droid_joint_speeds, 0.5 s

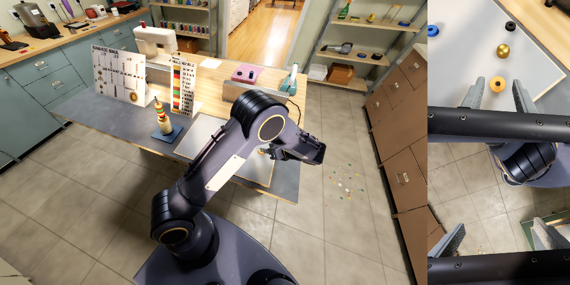R joints -32 -30 -3 104 -21 115 22, 179 -280 349, 0 0 -100, 0 100 0, 110. L joints -36 56 -7 86 -60 72 -50, 532 90 70, 30 64 -71, 90 -43 0, 44. Torso joints 505. Camera 34 42 653, 51 36 -78, 57 -82 0

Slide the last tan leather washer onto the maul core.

[0.00, 0.00, 0.00, 0.00, 0.00, 0.00, 0.00, 0.00, 0.07, 0.06, -0.04, 0.04, -0.06, -0.12, 0.05, 0.60, 0.000]
